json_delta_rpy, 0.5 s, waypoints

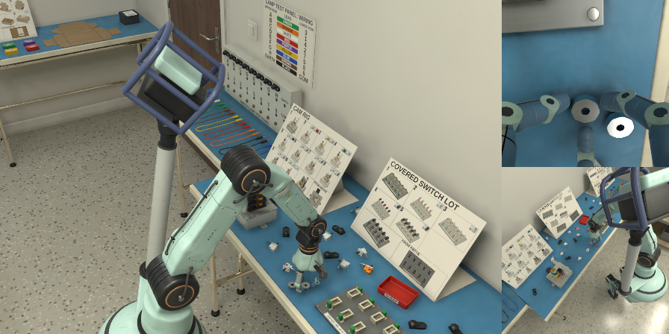R 367 156 23, -1 0 -100, -99 16 0, 36, tips 0 -26 146, 22 13 147, -22 13 146. Base. Camera 88 -1042 1284, 7 83 -55, 100 -9 -1

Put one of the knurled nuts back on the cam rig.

{"arm": {"position": {"x": 0.1, "y": -0.2, "z": -5.8}, "rotation": {"roll": 0.0, "pitch": -0.1, "yaw": -0.1}, "grip": 0.15, "thumb": {"thumb_x": 0.0, "thumb_y": 10.0, "thumb_z": 0.0}, "index": {"index_x": -4.0, "index_y": -2.0, "index_z": 0.0}, "middle": {"middle_x": 8.0, "middle_y": -5.0, "middle_z": 0.0}}, "base": {"forward": -0.1, "left": 0.0, "turn_left": 0.0}}
